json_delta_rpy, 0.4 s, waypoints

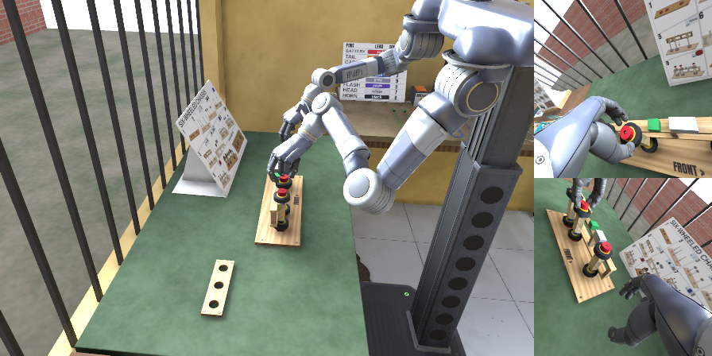R 442 -252 123, 0 0 -100, 82 58 0, 60, tips 15 9 124, 24 84 125, 6 84 126, -10 41 66, -21 39 59. L 466 46 151, 3 1 -100, -87 -50 -3, 38, tips 15 -21 124, 24 -73 125, 6 -74 125, -10 -41 66, -22 -39 59. Base. Camera 423 1048 776, 8 -84 -53, -99 -10 1

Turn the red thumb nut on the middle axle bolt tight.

{"right": {"position": {"x": -0.5, "y": 0.5, "z": 0.3}, "rotation": {"roll": -0.1, "pitch": 0.0, "yaw": 0.0}, "thumb": {"thumb_x": 0.2, "thumb_y": 0.1, "thumb_z": 0.0}, "index": {"index_x": 0.0, "index_y": -0.1, "index_z": -0.1}, "middle": {"middle_x": 0.0, "middle_y": -0.1, "middle_z": 0.0}, "ring": {"ring_x": 0.0, "ring_y": 0.0, "ring_z": 0.2}, "little": {"little_x": -0.4, "little_y": 0.0, "little_z": -0.7}}, "left": {"position": {"x": -1.3, "y": 1.0, "z": -0.5}, "rotation": {"roll": 0.4, "pitch": 0.2, "yaw": 4.1}, "thumb": {"thumb_x": 0.1, "thumb_y": 0.1, "thumb_z": 0.0}, "index": {"index_x": 0.0, "index_y": 0.7, "index_z": -0.1}, "middle": {"middle_x": 0.0, "middle_y": -0.1, "middle_z": 0.0}, "ring": {"ring_x": 0.0, "ring_y": 0.0, "ring_z": -0.2}, "little": {"little_x": 0.2, "little_y": -0.1, "little_z": -0.7}}, "base": {"forward": -0.1, "left": 0.0, "turn_left": 0.0}}
